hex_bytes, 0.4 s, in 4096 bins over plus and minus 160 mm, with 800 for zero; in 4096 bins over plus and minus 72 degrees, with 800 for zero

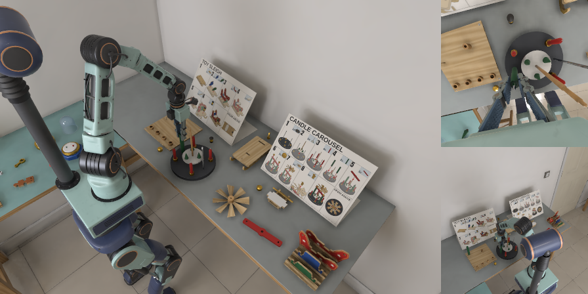R -179 1006 1027, 0 100 1, 70 1 -72, 19. Base. Camera 1148, 0 73 69, 100 0 0

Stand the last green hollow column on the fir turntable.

8028017E9800800800C2B800800800
